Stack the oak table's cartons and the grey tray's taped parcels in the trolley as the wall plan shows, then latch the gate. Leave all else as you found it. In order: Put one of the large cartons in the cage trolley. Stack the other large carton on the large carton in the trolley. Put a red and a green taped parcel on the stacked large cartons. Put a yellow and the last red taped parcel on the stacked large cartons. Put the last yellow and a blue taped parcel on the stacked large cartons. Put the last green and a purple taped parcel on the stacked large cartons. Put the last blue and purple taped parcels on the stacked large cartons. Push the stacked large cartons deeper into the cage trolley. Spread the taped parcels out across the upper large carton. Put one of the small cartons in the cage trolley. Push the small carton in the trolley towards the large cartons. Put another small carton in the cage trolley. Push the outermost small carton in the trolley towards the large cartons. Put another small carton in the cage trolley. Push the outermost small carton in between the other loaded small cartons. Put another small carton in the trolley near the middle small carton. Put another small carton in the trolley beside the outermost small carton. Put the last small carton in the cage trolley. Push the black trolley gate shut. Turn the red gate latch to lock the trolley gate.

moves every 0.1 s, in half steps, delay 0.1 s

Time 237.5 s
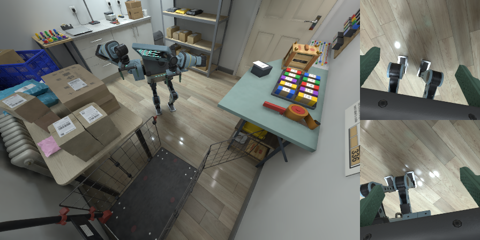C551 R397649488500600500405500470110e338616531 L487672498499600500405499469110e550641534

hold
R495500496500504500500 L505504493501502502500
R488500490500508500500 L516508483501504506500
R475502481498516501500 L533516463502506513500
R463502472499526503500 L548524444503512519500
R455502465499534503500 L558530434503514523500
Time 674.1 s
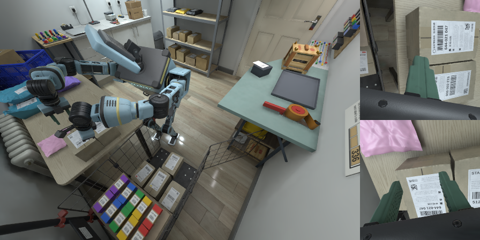C551 R334639365484598490562518577054e320600443 L378640333453588503444468577000e474608357

hold
hold
hold
hold
R496518502 L498518501
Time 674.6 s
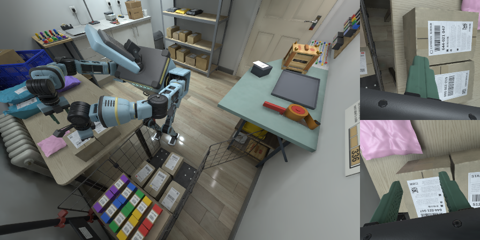C551 R333640366484598491562518576054e320600444 L377640334453588503445468577000e473608357

R494538505 L496538500
R490558507 L493558499
R488568506 L491568500
R491564505 L493566499
R496554505e490516507 L496554500
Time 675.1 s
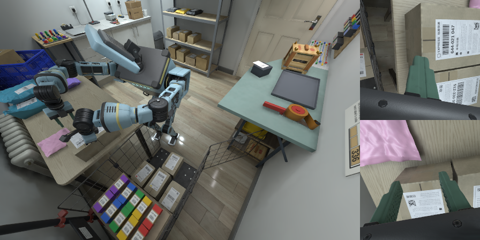C551 R331651367484598491562518576054e317606445 L376651334454589503445468577000e473614356

R499546503e493516504 L498544501
R500540500e496516497 L499540503
R502538499 L499538503
R504534498 L496534502
R506522495 L494520505
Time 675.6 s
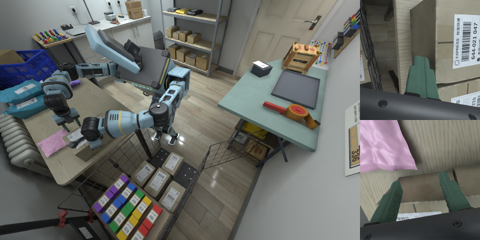C551 R330664367484598491562518576054e315611446 L375664334454589503444468577000e474621354

R509510491 L489510510
R512502489 L488504511
R514500488 L488502511
R512500489 L488502513
R512500489 L487502514
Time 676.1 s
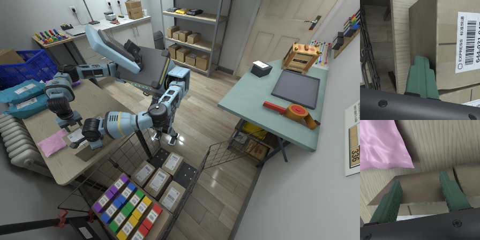C551 R332667366483598491562518576054e316612443 L373667335454589502444469577000e472622355

R513500491 L487502514
hold
hold
R513498491 L487500518
R514496488 L483496520
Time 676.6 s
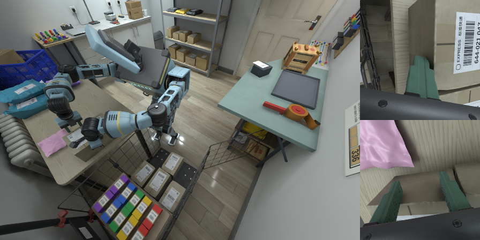C551 R333667366483598491563518576054e316612443 L373667336454589502443469576000e471622355

R514494488 L483492520
R514490488 L482484518
R512478489 L480472517
R512464487 L480460517
R512448487 L481444516
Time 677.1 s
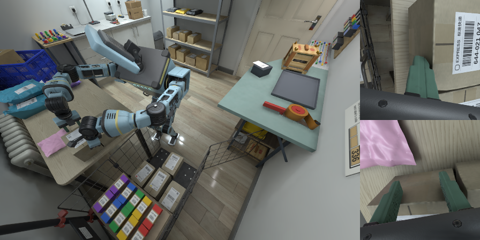C551 R332664365483598492563517576054e316611442 L372664335456590501442470576000e470621356

R512434487497500499500e514468493 L481428516e485464510
R512420487e519462493 L482414518
R514412488e522460491 L484408517
R518412486e527460486 L488408515
R524420481e531462482 L496414509
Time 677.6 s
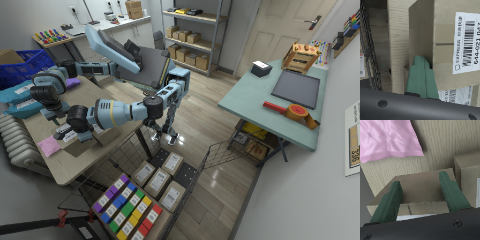C551 R332645364483598491563517576054e319604442 L371645334456590501442470576000e467611359

R538438469 L508432498
R552454457 L522452486
R563474452497498499500 L533470481505504504500
R564490454497496499500 L536482486503500505500
R545498470497490499500 L524488508503496505500
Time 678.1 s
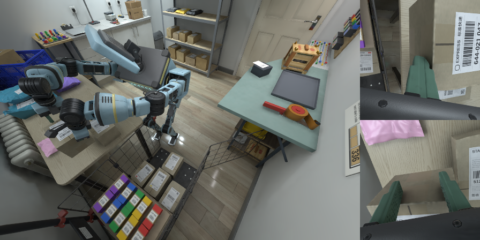C551 R341632356484598491562517576054e329597435 L381632327456590501441470575000e470605359

R521498489497484499500 L506492538504492507500
R496496513497480499500 L485492566502488508500
R479496529497476499500e467496537 L470492587502484508500
R469496536497474499500 L462490598503480510500
R468498539499474498500 L460492601501480511500
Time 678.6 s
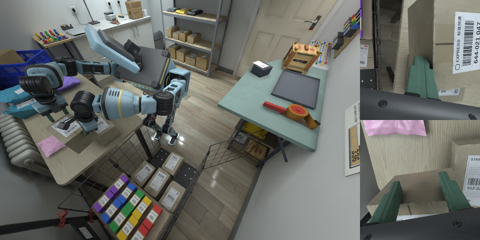C551 R338632360485598488548518586054e327597437 L382632338454589493430469565000e480603357

R468498539499474498500 L459492600500480509500e487466518
R469498536499474498500 L457492596502480508500e476462523
R474498533500478500500 L460492588501482511500
R481498528500482500500 L464494575500486509500
R489498519497486499500 L471494558502490508500e473492514
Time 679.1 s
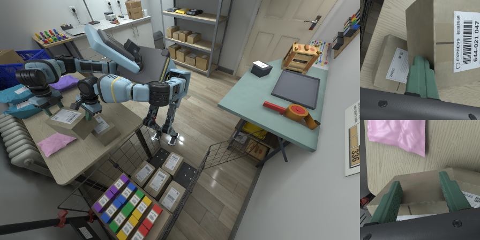C551 R327632371489598485526517595054e316600449 L374632360453586482419467548000e477594362

R497498513497492499500 L476494541501494506500e478508505
R505498504500496500500 L481494525e486514498
hold
hold
hold
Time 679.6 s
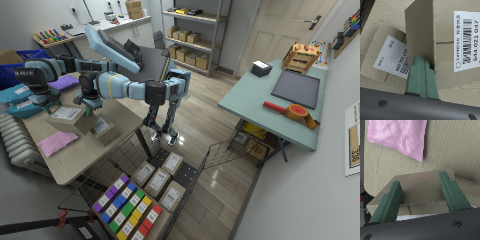C551 R324632373490598485519517597054e314601454 L372632366454586479417466544000e472594363

hold
B500500501
B500500504
B500500507
B500499509
B500499511
B501499513
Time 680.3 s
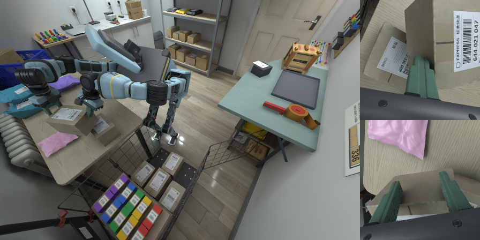C551 R326632371490598485518517597054e314601451 L374632364454586478416466542000e474594364

B501499514
L490494507 B500499515
B500499516
B500499517
B501499517
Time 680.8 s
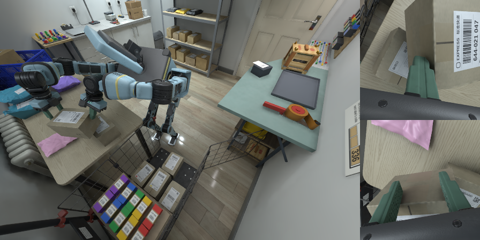C551 R332632364491598484512517598054e315601444 L380632360455586476414466537000e480594365

L488494506 B501499516
B500499515
B500499513
B500499512
B500500510
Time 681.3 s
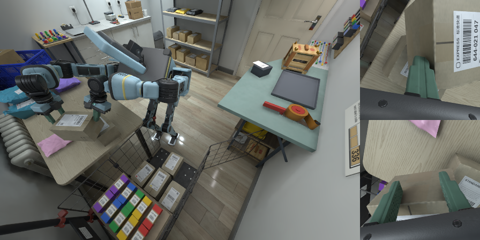C551 R338632358492598484506517598054e317601436 L387632356457586473412466532000e487594367

B500500508
B501500505
hold
B500499501
B500499503
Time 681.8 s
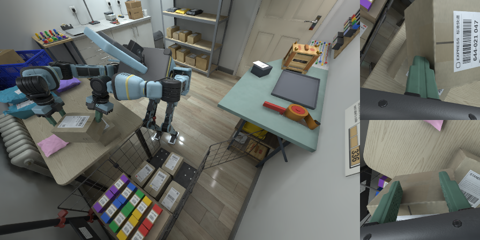C551 R341632354492598483504517598054e318601432 L390632354458586472411466530000e489594368

B500500505
B500500508
B500499511
B500499513
B500499514
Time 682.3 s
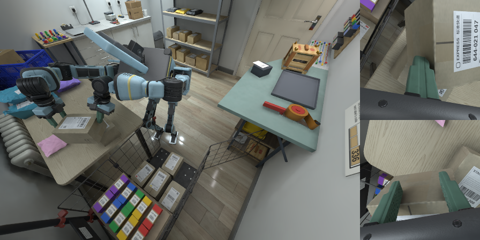C551 R344632352493598483501517599054e319601429 L393632353458586471410466528000e492594369

B501499515
B501499516
B500499516
B500499516
B500499516
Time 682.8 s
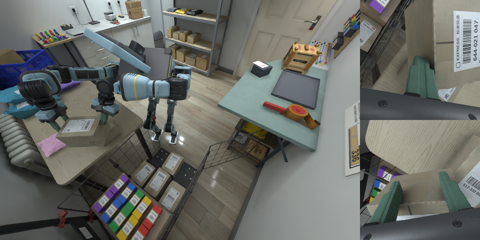C551 R351632346494598483496517598054e322601421 L400632350460586468409466523000e498594372

B501499515
B501499514
B500499512
B500500509
B500500507
